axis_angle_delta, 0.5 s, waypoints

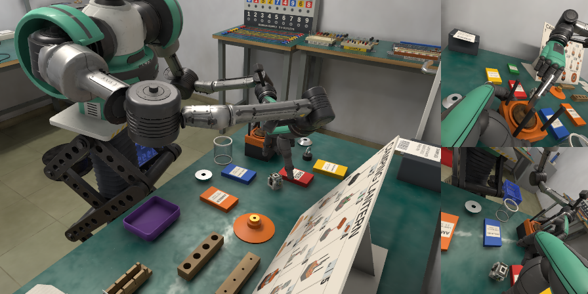R 514 -62 75, 1 1 -100, -69 72 0, 70, tips 15 -11 123, 16 104 124, 6 43 75, -10 40 66, -21 39 60. L 446 103 60, -23 -82 -53, -96 28 0, 70, tips 15 -5 125, 23 -90 126, 6 -91 125, -10 -43 56, -22 -42 51. Base. Camera 615 -797 561, -28 81 -52, 95 32 -1

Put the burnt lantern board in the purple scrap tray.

right position: -0.6 -0.4 -1.5; rotation: 0.82 -0.57 0.06 30.2; gripper: 3.8; thumb: 0.0 2.4 -1.1; index: 0.0 -2.0 -0.8; middle: 0.0 0.0 0.0; ring: 0.0 0.0 0.0; little: 0.0 0.0 0.0
left position: 0.0 0.0 0.0; gripper: 5.6; thumb: 0.1 -2.5 -0.2; index: -0.1 1.2 0.0; middle: 0.0 1.2 -0.2; ring: 0.0 0.1 0.0; little: 0.1 0.1 0.1
base: 0.0 0.0 0.0
